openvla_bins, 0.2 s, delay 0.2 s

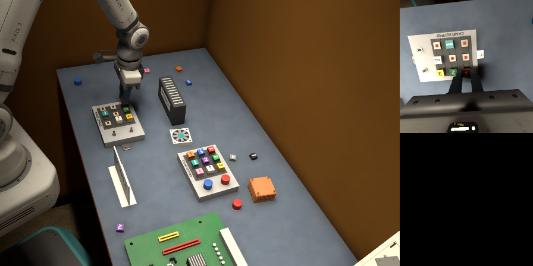R -232 -108 1212, -23 72 66, -40 -69 61, 17. Camera 880, 12 -69 -71

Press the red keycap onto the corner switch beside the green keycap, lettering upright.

127 130 130 128 128 128 0
